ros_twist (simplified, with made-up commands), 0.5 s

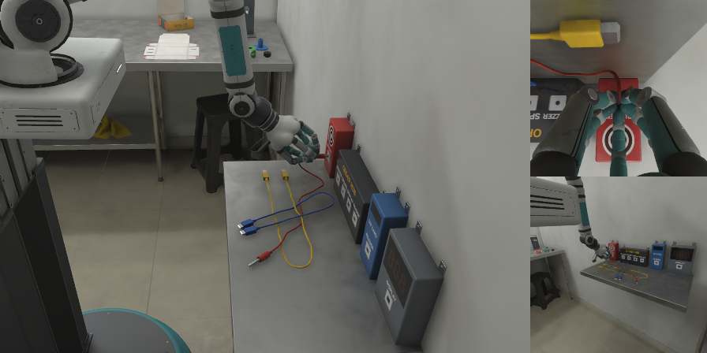R 623 269 857, 76 3 -64, 50 61 62, 9, tips 0 -13 146, 12 -4 146, 6 9 144, -8 11 146, -11 -3 145. Camera 398 -819 1511, 8 83 -55, 100 -6 4

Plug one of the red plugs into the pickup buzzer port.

twist: {linear: {x: 0.033, y: 0.002, z: 0.002}, angular: {x: 0.00, y: 0.00, z: 0.00}}
gripper: {position: 0.000}
thumb: {thumb_x: 0.000, thumb_y: 0.015, thumb_z: -0.008}
index: {index_x: -0.022, index_y: 0.008, index_z: -0.014}
middle: {middle_x: -0.014, middle_y: -0.019, middle_z: -0.013}
ring: {ring_x: 0.015, ring_y: -0.019, ring_z: -0.013}
little: {little_x: 0.021, little_y: 0.007, little_z: -0.014}
